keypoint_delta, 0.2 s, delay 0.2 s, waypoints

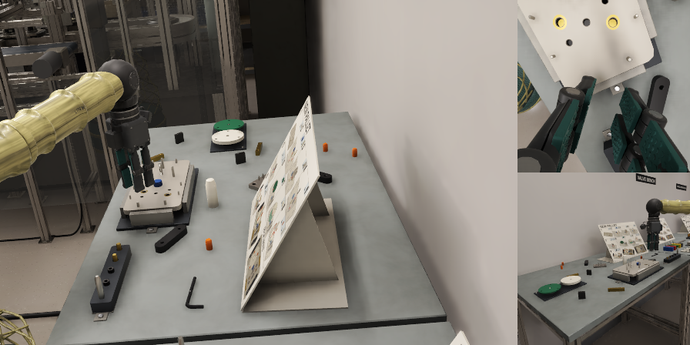R -319 547 1200, 1 100 2, 77 0 -64, 29. Base. Camera 672, -3 42 91, 100 8 0

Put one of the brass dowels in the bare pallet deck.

R487527417502499494495499500 B500500500
